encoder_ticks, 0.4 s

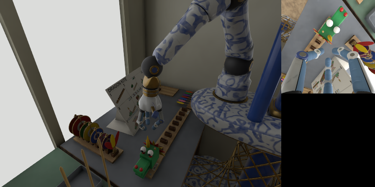R joints -80 33 -22 107 17 41 32, 271 413 187, 3 5 -100, 96 29 4, 26, tips 0 -21 147, 18 10 147, -18 11 146. Torso joints 573. Base. Camera -22 799 592, 58 -67 -46, -77 -63 -4
1136,2419,1802,3263,2244,2509,2412,26,0,-21,147,18,10,147,-18,11,146,573,0,0,2048

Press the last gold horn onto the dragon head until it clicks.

1249,2361,1796,3366,2223,2467,2276,26,0,-21,147,18,11,146,-18,11,146,573,0,0,2048
